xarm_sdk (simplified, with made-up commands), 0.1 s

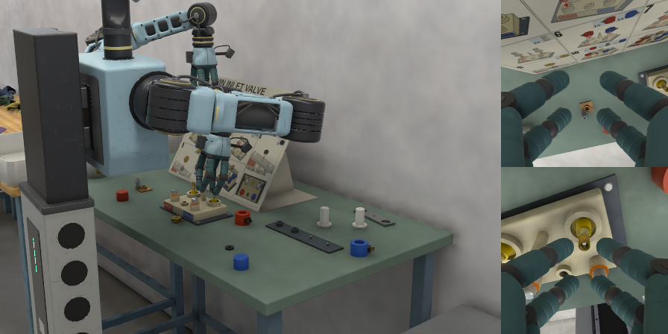R 274 22 850, -24 2 -97, -17 -99 2, 17, tips 19 -16 131, 19 17 131, -19 13 131, -19 -13 131. L 402 284 1033, 0 0 -100, -17 -99 0, 24, tips 19 20 131, 19 -20 131, -19 -19 131, -19 19 131. Base. Camera -462 -1439 1354, 49 83 -27, 86 -51 -1
right.set_servo_cartesian([274.3, 22.1, 849.9, 178.8, 14.1, -9.8])
right.set_gripper_position(132)
right.move_thumb(18.5, -16.1, 131.0)
right.move_index(18.6, 17.4, 130.9)
right.move_middle(-18.6, 13.4, 130.9)
right.move_ring(-18.6, -12.9, 131.4)
left.set_servo_cartesian([401.6, 284.1, 1033.0, 179.9, -0.1, -9.8])
left.set_gripper_position(180)
left.move_thumb(18.6, 19.9, 131.0)
left.move_index(18.6, -20.0, 131.2)
left.move_middle(-18.6, -19.5, 131.2)
left.move_ring(-18.6, 19.2, 131.3)
base.move(0.0, 0.0, 0.0)

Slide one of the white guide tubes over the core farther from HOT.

right.set_servo_cartesian([274.7, 22.1, 869.5, 178.8, 14.1, -9.8])
right.set_gripper_position(124)
right.move_index(18.6, 16.3, 130.8)
right.move_middle(-18.6, 16.2, 130.8)
right.move_ring(-18.6, -16.4, 131.4)
left.set_servo_cartesian([401.6, 284.2, 1033.0, 179.9, -0.1, -9.8])
left.set_gripper_position(182)
left.move_thumb(18.6, 20.0, 131.8)
left.move_middle(-18.6, -19.1, 131.4)
left.move_ring(-18.6, 19.5, 131.3)
